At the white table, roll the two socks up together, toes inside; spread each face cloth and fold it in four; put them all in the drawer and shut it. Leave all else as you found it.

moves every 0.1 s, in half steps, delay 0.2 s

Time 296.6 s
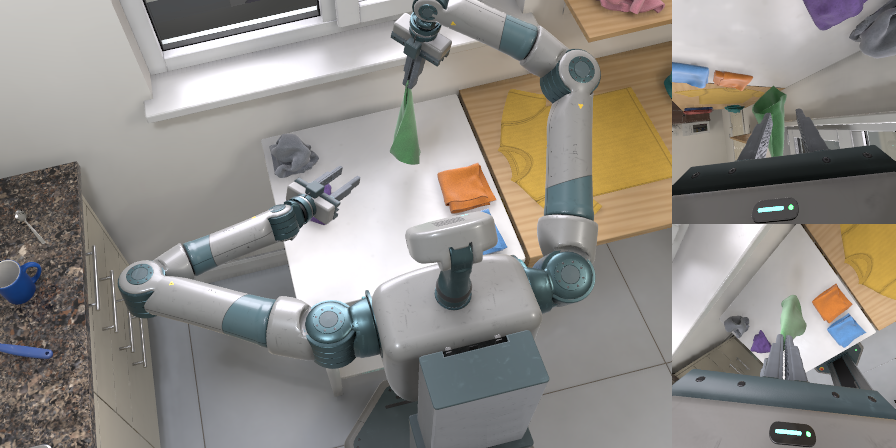C558 R516841557483598504578516439004e600808524 L476890528557538573421500561045e367854433

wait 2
R502498498500498500500 L504498499500500500495
R500498498500496500500 L504498499500502500500
R500498498500492500500 L506498501500506500500
R498498498500486500500 L508496502502510500500
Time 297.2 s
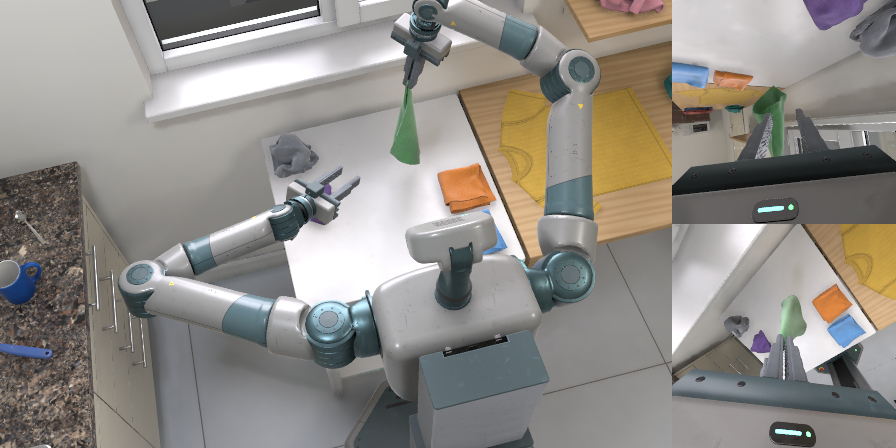C558 R516841558483598504578516440004e600808524 L476890528557537573421500561045e367854433

R497498497500480500500 L510496502502514500500
R496498499500474500500e488496499 L512496503500516500500
R494498499500472500500e489486495 L513496505500518500500
R496498499500470500500 L513494505500518498500
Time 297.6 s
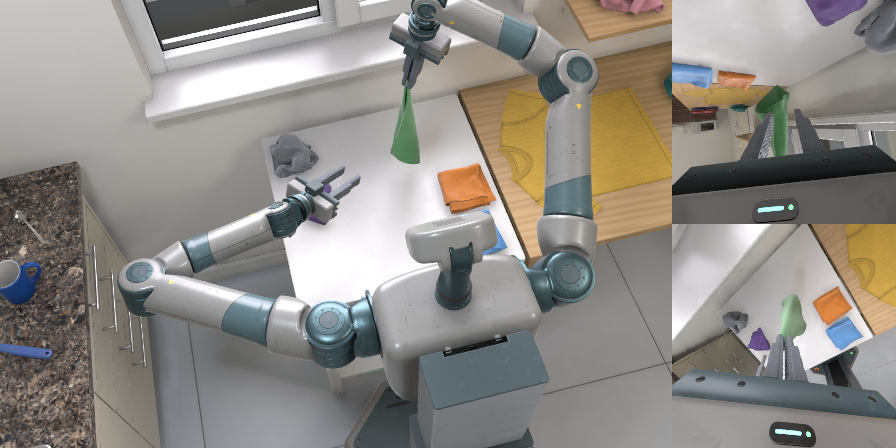C558 R515841557483599502583516446004e599808525 L477890529561537570425500566040e367852433

R494498499500470500500 L513494505500520498500
R494498499500470502500 L513494505500520498500
R494498499500470502500 L513496505500520500500
R494498499500470500500 L513496505500520500500
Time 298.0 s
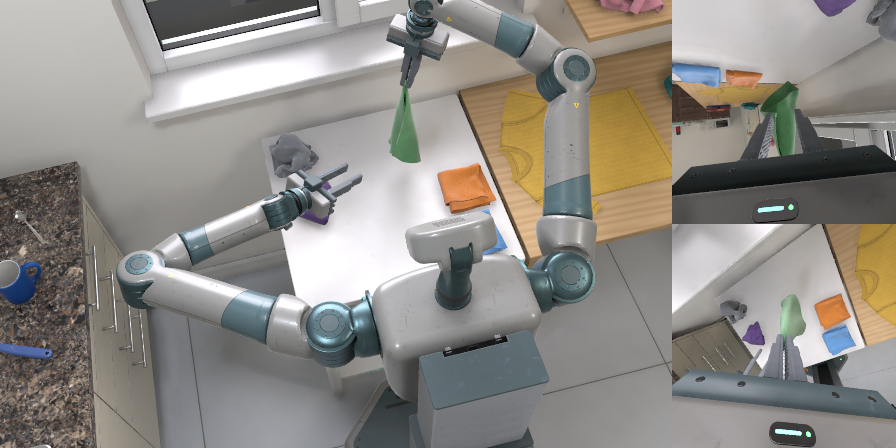C558 R514841558483599500591515461004e597806524 L479889530568536563432500573040e368847435

R496498499500470500504 L514494503502520500500
R495498497500470500500e482494500 L511494505502518500500
R495498497500470500500e485484495 L511494505500518500500
R494498499502468500500 L511494505500518500500
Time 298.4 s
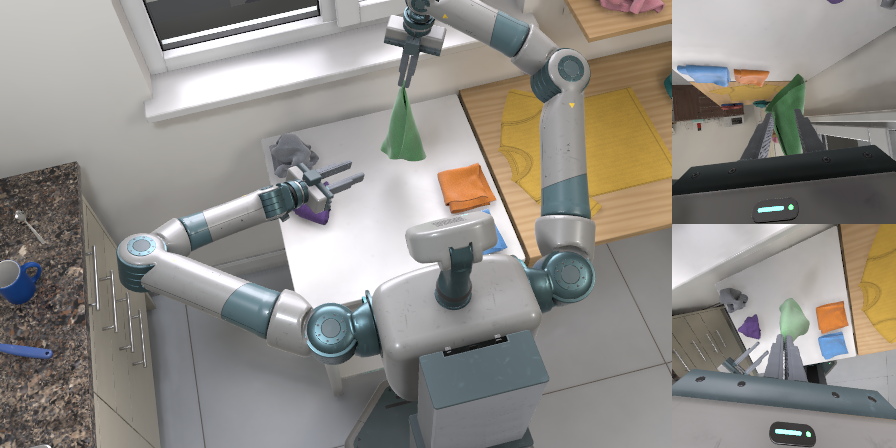C558 R512841558483599496596515477004e594807525 L481889531575536555441500581040e370837440

R496498499502468500500 L511494505500520500500
R496498499500470500500 L511496505500520500500
R496498499500470500500 L513496505500520500500
R494498499500470500500e478494497 L511496505500520500500
